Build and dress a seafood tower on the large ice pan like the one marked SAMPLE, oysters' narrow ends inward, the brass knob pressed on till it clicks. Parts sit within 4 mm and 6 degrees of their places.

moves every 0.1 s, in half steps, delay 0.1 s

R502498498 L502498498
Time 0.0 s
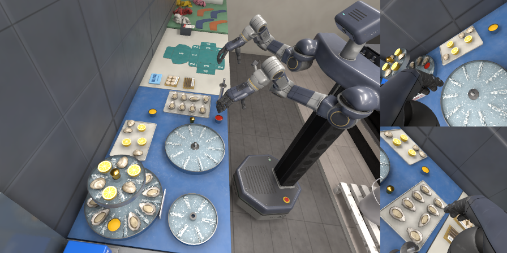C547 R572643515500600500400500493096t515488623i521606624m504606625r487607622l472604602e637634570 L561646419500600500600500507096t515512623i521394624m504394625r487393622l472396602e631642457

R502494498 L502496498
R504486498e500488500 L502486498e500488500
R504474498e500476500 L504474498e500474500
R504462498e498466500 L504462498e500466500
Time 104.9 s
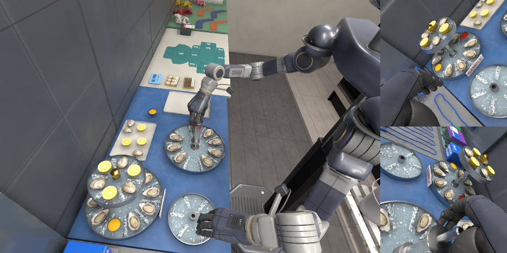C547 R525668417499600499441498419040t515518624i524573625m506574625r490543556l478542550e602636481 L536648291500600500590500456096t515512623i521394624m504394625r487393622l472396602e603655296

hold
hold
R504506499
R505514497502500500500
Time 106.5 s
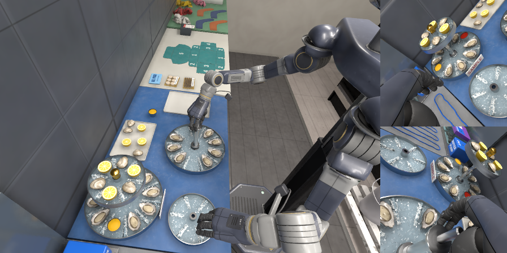C547 R526677417499600499441499419040t515518624i524573625m506574625r490543556l478542550e605640479 L536648291500600500590500456096t515512623i521394624m504394625r487393622l472396602e603655296

R502506501t502517497i499492499m500492498
R502504500t501506500i499497500m500497500
R502502500t500499500i500501500m500501500
Rt500498500i500502500m500502500
Rt500498500i500503500m500503500
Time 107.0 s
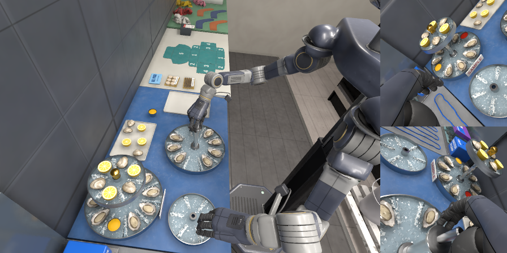C547 R526678417499600499441499419042t515517625i524574625m506574626r490543556l478542550e605641478 L536648291500600500590500456096t515512623i521394624m504394625r487393622l472396602e603655296

Rt500497500i500504500m500504500
Rt500494500i500507500m500507500r500500503l500498504
Rt500496500r500499504l500499503
Rr500498507l501498505
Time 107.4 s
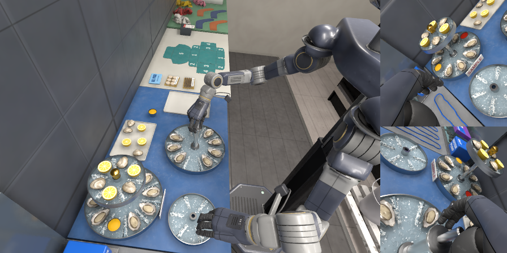C547 R526679417499600499441499419050t515513625i524578625m506578625r490543556l478542551e605641478 L536648291500600500590500456096t515512623i521394624m504394625r487393622l472396602e603655296

Rr500499504l501499502
R502490501r500500503l500500502
R502480501r500500502l500500502
R502464500r500500502e488482511
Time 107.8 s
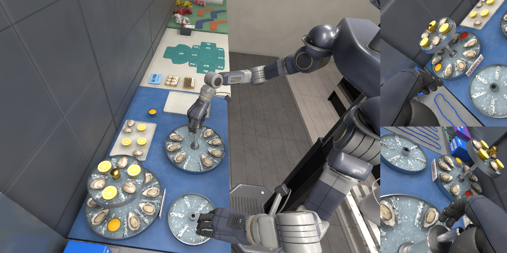C547 R526678417499600499441499419057t515510625i524583625m506583625r490541563l478540556e605641478 L536648291500600500590500456096t515512623i521394624m504394625r487393622l472396602e603655296

R504450499r500500502l500500502e483476514
R506440507500502498500e485476516
R506438517500506498500t500501500i500499500m500499500r500499501l501499502e492478518
R509448539500512500500r500499501l501500501e509484520
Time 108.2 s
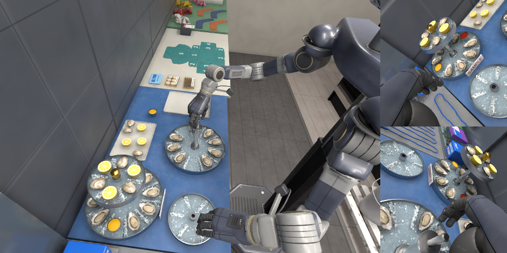C547 R526670417499600499441499419057t515510625i524583625m506583625r490541565l478540558e603636481 L536648291500600500590500456096t515512623i521394624m504394625r487393622l472396602e603655296

R514464560500516500500l501500501e530492522
R519488580500520500500e552504519
R522512591500526500500e567514513
R523530595500528500500
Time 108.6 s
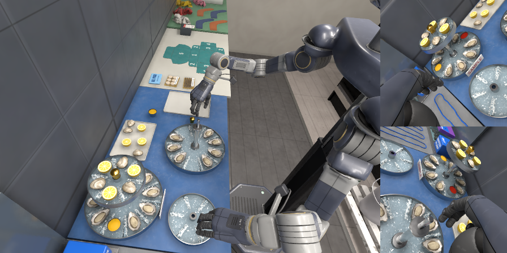C547 R528660430499600499431499427056t515511625i524582625m506582625r490540566l479539559e609635486 L536648291500600500590500456096t515512623i521394624m504394625r487393622l472396602e603655296

R523540595500526500500
R520544594500526500500
R520544594502526500500e555516491
R523544595501526498500
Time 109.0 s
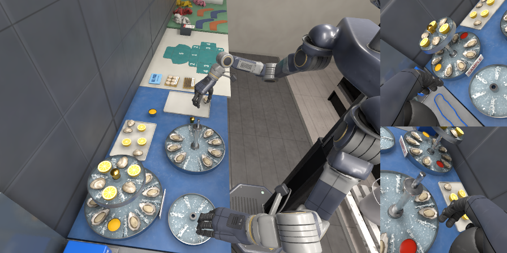C547 R533668452499600499418498443056t515511625i524582625m506582625r490540566l479539560e626641484 L536648291500600500590500456096t515512623i521394624m504394625r487393622l472396602e603655296

R523542595500526500500
R520544594500526500500
R520544594502528500500e528506489
R520544594502528500500
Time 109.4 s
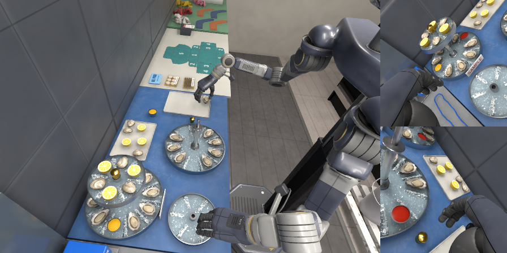C547 R537678473499600499408499461056t515511625i524582625m506582625r490540566l479539560e636644481 L536648291500600500590500456096t515512623i521394624m504394625r487393622l472396602e603655296

R522544593500526500500
R522544593500526500500
R520546594502526500500
R520548592502526500500e501498504
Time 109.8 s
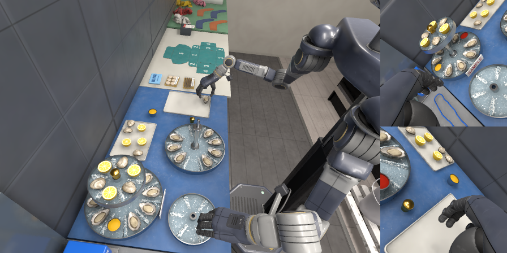C547 R542689494499600499402499481056t515511625i524582625m506582625r490540566l479539560e640645479 L536648291500600500590500456096t515512623i521394624m504394625r487393622l472396602e603655296

R521548590500526500500e497494507
R520546586500524500500e492494508
R516542574502520500500
R513532556502516500500
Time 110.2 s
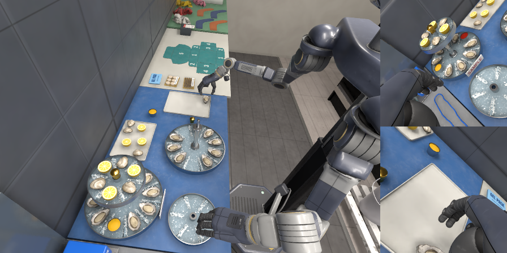C547 R546700514500600499400500501056t515511625i524582625m506582625r490540566l479539560e639644480 L536648291500600500590500456096t515512623i521394624m504394625r487393622l472396602e603655296

R509520539500512502500
R507508519
R503500503502502500500
R501498498
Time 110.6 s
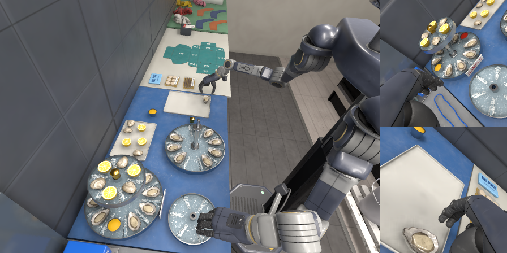C547 R548705524499600499400500510056t515511625i524582625m506582625r490540566l479539560e637644481 L536648291500600500590500456096t515512623i521394624m504394625r487393622l472396602e603655296

hold
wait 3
R501498498
hold
hold
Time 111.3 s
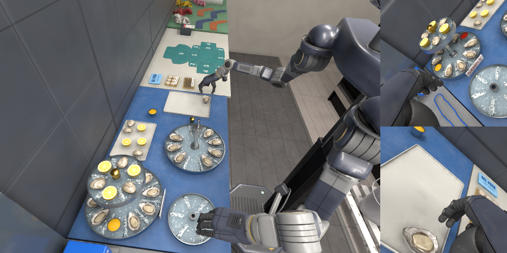C547 R548705524500600500401500510056t515511625i524582625m506582625r490540566l479539560e637644481 L536648291500600500590500456096t515512623i521394624m504394625r487393622l472396602e603655296

hold
R500522498500502500500
R498542500500504500500
R500544500
R502538500
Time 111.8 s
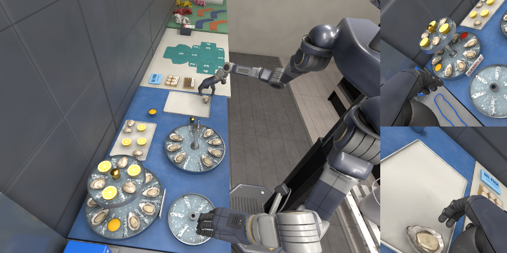C547 R547711524500600500401500512056t515511625i524582625m506582625r490540566l479539560e636645480 L536648291500600500590500456096t515512623i521394624m504394625r487393622l472396602e603655296

R501528498
R502518500t500504500i500496500m500496500
R502508500i500495500m500495500
R500502498t500504500i500495500m500495500
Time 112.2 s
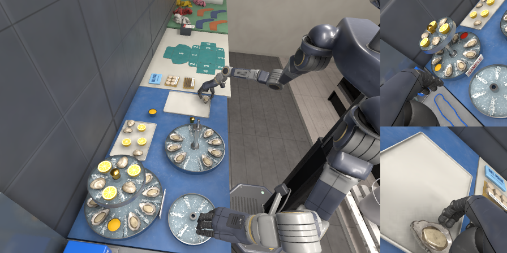C547 R547717524500600500401500512052t515513625i524580625m506580625r490540566l479539560e633646479 L536648291500600500590500456096t515512623i521394624m504394625r487393622l472396602e603655296

R502500500t500504500i500495500m500495500
R502500500t500500499i500495500m500495500
Rt500501500i499499500m500499500
R502500500t500507499i499499499m500499499r500500499l500500499
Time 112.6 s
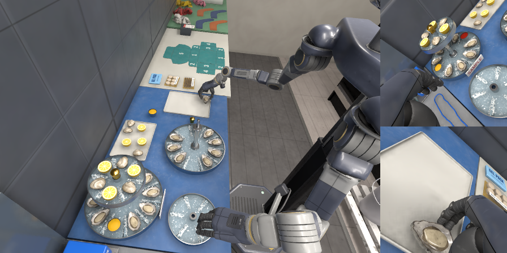C547 R547718524500600500401500512046t515513624i524575626m506575626r490540566l479539560e633646479 L536648291500600500590500456096t515512623i521394624m504394625r487393622l472396602e603655296

Rt501512499i499498500m500498499r500500497l500500497
Rt501513499i500495500m500496499
Rm500495499r500500497l501500497
R502492500t500512499i500492499m500493499r500500497
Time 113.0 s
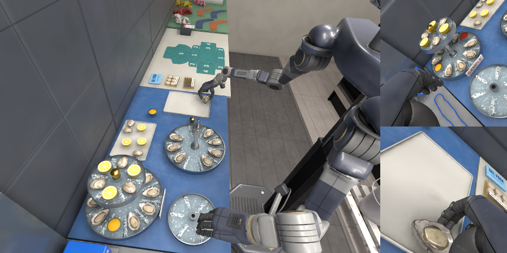C547 R547718524500600500401500512044t515516624i524576626m506576625r490540563l479539557e633646479 L536648291500600500590500456096t515512623i521394624m504394625r487393622l472396602e603655296

R502482500r500500497l501501498
R501466496r500500497l500500498e514492509
R498454490500498500500
R492450475500494500500t501513498i499494499r500501497l500500498
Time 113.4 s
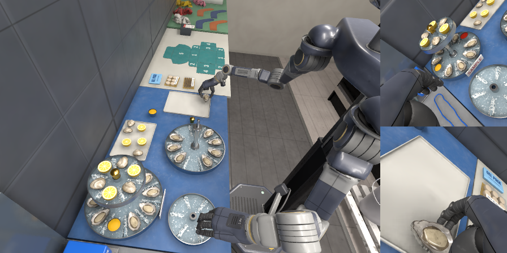C547 R547712523500600500401500512044t515516625i524575626m506575626r490540560l479540554e635645479 L536648291500600500590500456096t515512623i521394624m504394625r487393622l472396602e603655296

R481452455500490500500
R470460435500486500500
R464470418500480500500m500494498r499501499l500501499
R460478409500478500500e489502498
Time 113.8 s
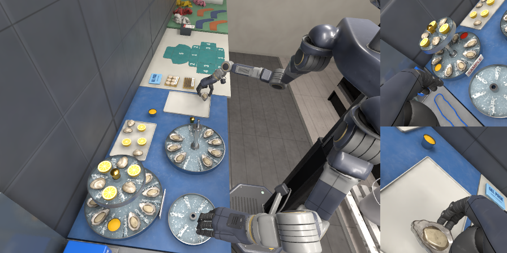C547 R542703512500600500400500503044t515516625i524575626m506575626r490541557l479540552e637645479 L536648291500600500590500456096t515512623i521394624m504394625r487393622l472396602e603655296

R457482405498478500500e484500500
R457484405498478500500t501512498r500501499l500501499e477502499
R459488403500478500500e471502499
R459492405500478500500e467500500
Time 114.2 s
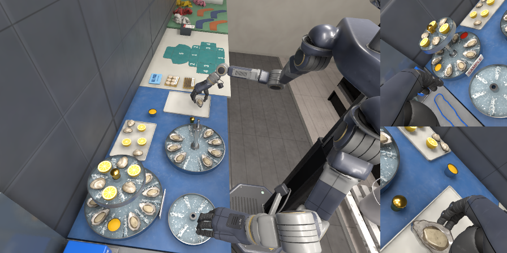C547 R533700494500600500401500488044t515516625i524575626m506575625r490541557l478541552e633646479 L536648291500600500590500456096t515512623i521394624m504394625r487393622l472396602e603655296

R457496405498478500500e461498499
R457500405500478502500e454498498
R457502405500478502500
R457502405500478500500
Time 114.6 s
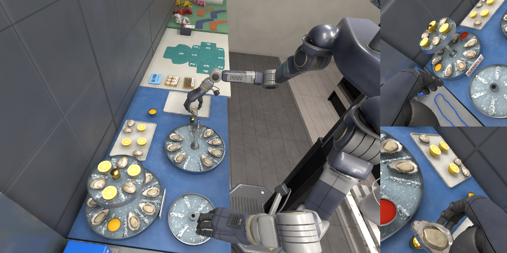C547 R523699472500600500404500471044t515516624i524575626m506575625r490542556l478542551e625646478 L536648291500600500590500456096t515512623i521394624m504394625r487393622l472396602e603655296

R458504407500478500500
R464508416499480502500
R471508429499484502500e453492493
R480506451500488500500
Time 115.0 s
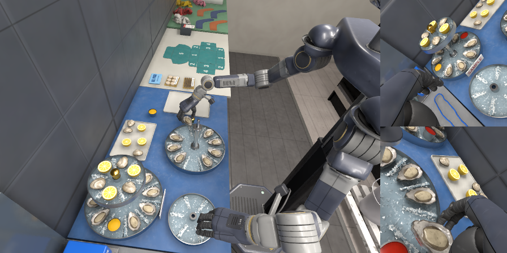C547 R514701452500600500411500455044t515516624i524575626m506575625r490542556l478542551e613645476 L536648291500600500590500456096t515512623i521394624m504394625r487393622l472396602e603655296

R490504474500492500500
R497502488
R501500496
hold
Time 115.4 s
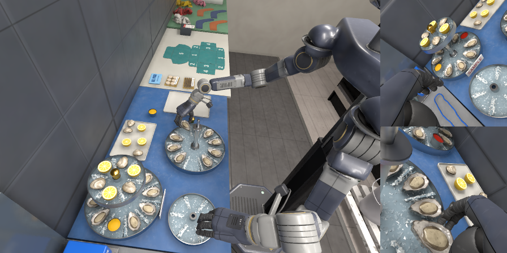C547 R510702444500600500414500449044t515516624i524575626m506575625r490542556l478542551e607644475 L536648291500600500590500456096t515512623i521394624m504394625r487393622l472396602e603655296

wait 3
R502498501
R503498503
hold
hold
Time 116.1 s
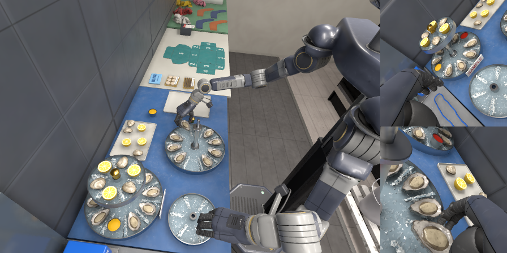C547 R510702445500600500414500450044t515516624i524575626m506575625r490542556l478542551e607644475 L536648291500600500590500456096t515512623i521394624m504394625r487393622l472396602e603655296

hold
R498524499500498500500
R496548499500494500500
R498546500
R500532500
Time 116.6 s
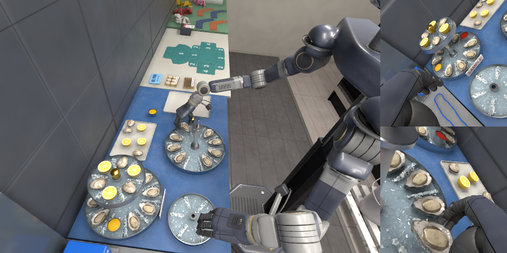C547 R510706445500600500414500448044t515516624i524575626m506575625r490542556l478542551e606644474 L536648291500600500590500456096t515512623i521394624m504394625r487393622l472396602e603655296

R502522500
R504514501t500509499i500495499m500496499r500501500
R502506500t500503500i500498500m500499500
R502504500t500499500i500501500m500501500r500499500
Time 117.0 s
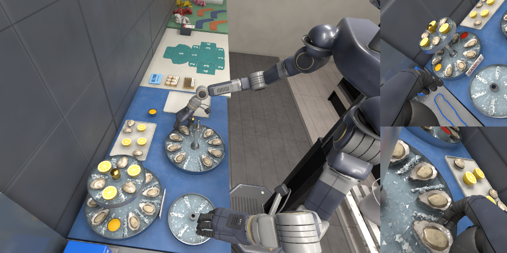C547 R510713445500600500415500447044t515515624i524575626m506575625r490542556l478542551e605645472 L536648291500600500590500456096t515512623i521394624m504394625r487393622l472396602e603655296

Rt500498500i500502500m500502500r500499500
Rt500497500i500504500m500503500
Ri500503500
Rt500499500i500503500m500503500r500500502l500499501
R502496500t500501500r500500504l500498504
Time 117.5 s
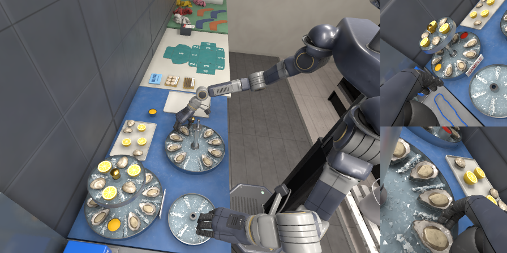C547 R510714445500600500415500447051t515512625i524579626m506578625r490542556l478542551e605646472 L536648291500600500590500456096t515512623i521394624m504394625r487393622l472396602e603655296

R502490500t500502500i499501500m500501500r500499503l500499503
R502482501r500499506l501499505
R502466501
R502450500r500500504l500500503e502486518
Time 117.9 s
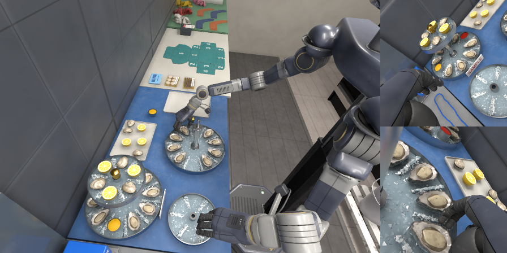C547 R510712445500600500415500447052t515513625i524580626m506580625r490540561l478540555e605645472 L536648291500600500590500456096t515512623i521394624m504394625r487393622l472396602e603655296

R502432500r500500502l500500502e500482525
R502418501r500500502e500480525
R502408501e496476526
R502402500l501500501e491472525
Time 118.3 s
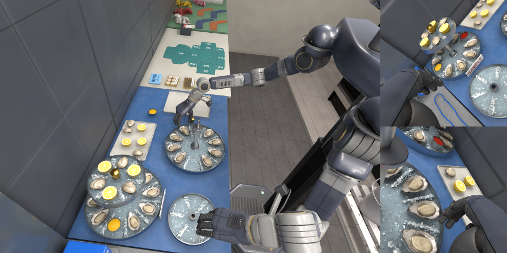C547 R510698445500600500415500447051t515513625i523580626m506580625r490540565l478539559e606642477 L536648291500600500590500456096t515512623i521394624m504394625r487393622l472396602e603655296

R504410499e489472523
R504424499i500499500
R502446500
R502468500
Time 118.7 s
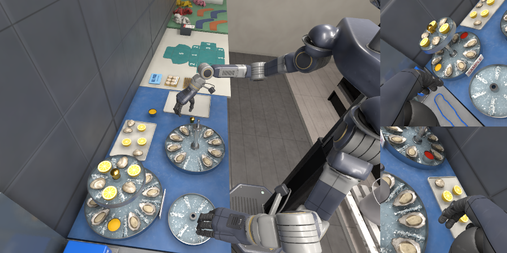C547 R510678445500600500415500447051t515513625i523580626m506580625r490540566l479539559e605636482 L536648291500600500590500456096t515512623i521394624m504394625r487393622l472396602e603655296

R502486500
hold
hold
hold
B501497503
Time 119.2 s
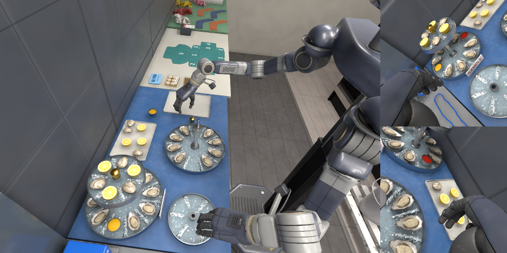C547 R510674445500600500415500447051t515513625i523579626m506580625r490540566l479539559e604635483 L536648291500600500590500456096t515512623i521394624m504394625r487393622l472396602e603655296

B505490510
B511480521
B517469531
B522460540
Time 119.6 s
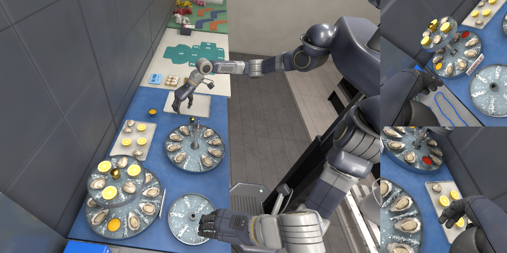C547 R506674444500600500417500445051t515513625i523579626m506580625r490540566l479539559e598635486 L538648291500600500591500459096t515512623i521394624m504394625r487393622l472396602e604655299

B526454547
B529449552
B531447555
B531446555
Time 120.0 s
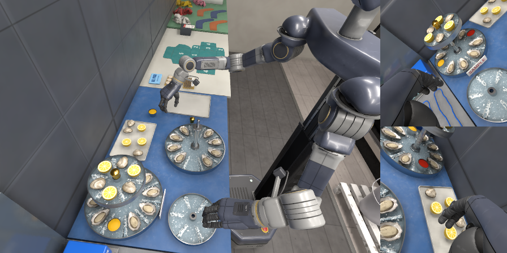C547 R488674446500600500425500434051t515513625i523579626m506580625r490540566l479539559e574635499 L541648299500600500596500472096t515512623i521394624m504394625r487393622l472396602e606655315

B530448554
R502498500 B528452550
B525458545
B520464537
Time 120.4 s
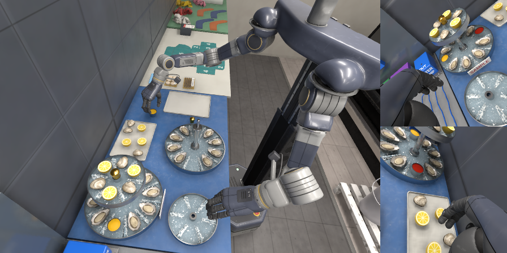C547 R467674443500600500438500422051t515513625i523579626m506580625r490540566l479539559e543635510 L543648307500600500599500488096t515512623i521394624m504394625r487393622l472396602e605655334

B514473528
B509483517
hold
hold
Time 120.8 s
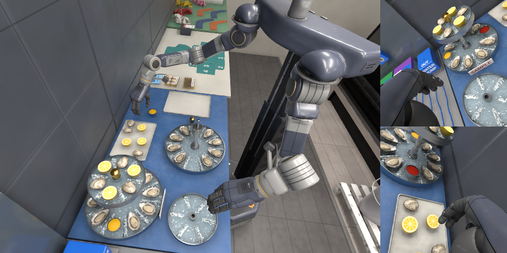C547 R455674440500600500445500417051t515513625i523579626m506580625r490540566l479539559e525635513 L544648312500600499600500497096t515512623i521394624m504394625r487393622l472396602e604655344

hold
hold
hold
hold
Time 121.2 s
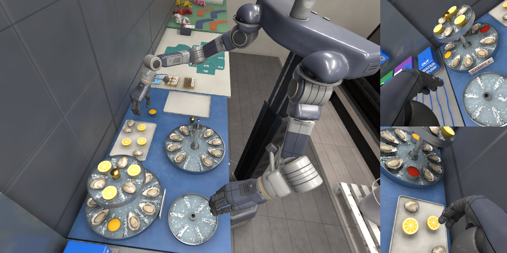C547 R457674439500600500445500417051t515513625i523579626m506580625r490540566l479539559e526635513 L545648310500600500600500497096t515512623i521394624m504394625r487393622l472396602e604655344

hold
hold
hold
hold
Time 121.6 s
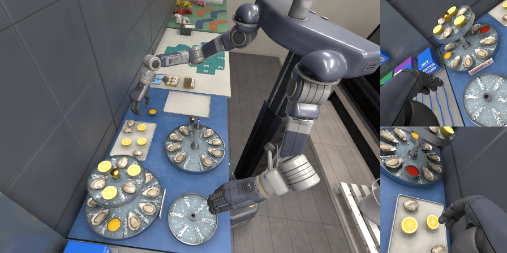C547 R456674439500600500445500417051t515513625i523579626m506580625r490540566l479539559e525635513 L544648311500600500600500497096t515512623i521394624m504394625r487393622l472396602e603655344

L502500500
R502508502e498508498 L502506502e498508500
R502520502e498520498 L502520502e498520498
R502534500e498534500 L502534500e500534498
